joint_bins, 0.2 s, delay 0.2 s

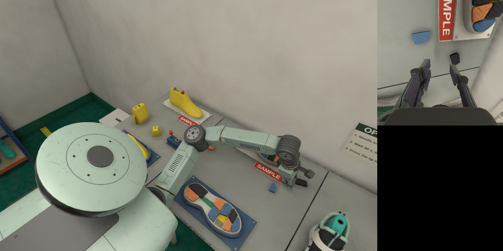R joints -15 110 73 90 84 92 13, 715 -327 90, 29 -19 -94, 96 0 29, 43. Torso joints 477. Base. Camera 56 -383 916, 52 50 -69, 67 -74 -3

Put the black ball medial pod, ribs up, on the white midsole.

130 127 131 124 133 123 112 91 128 128 128 128
